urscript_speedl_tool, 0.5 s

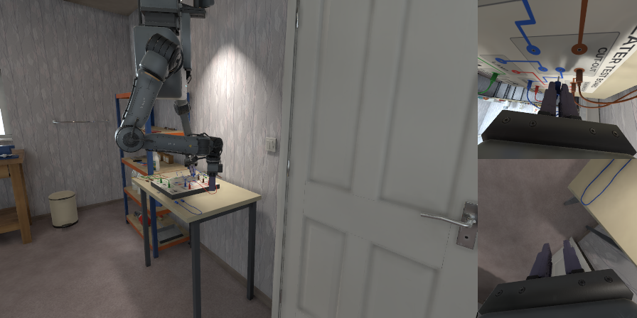R -122 366 1096, -4 100 2, -8 -3 100, 25. L -331 467 1712, 28 70 -65, 92 0 39, 11. Base. Camera 1355, 0 20 98, 100 -2 0

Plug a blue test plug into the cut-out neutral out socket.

speedl(in_tool([0.000, 0.000, 0.000, 0.00, 0.00, 0.00]), a=5) # right
rq_move(186) # right
speedl(in_tool([0.004, 0.001, 0.005, 0.00, 0.00, 0.00]), a=5) # left
rq_move(254) # left
set_base([0.000, 0.000, 0.000])
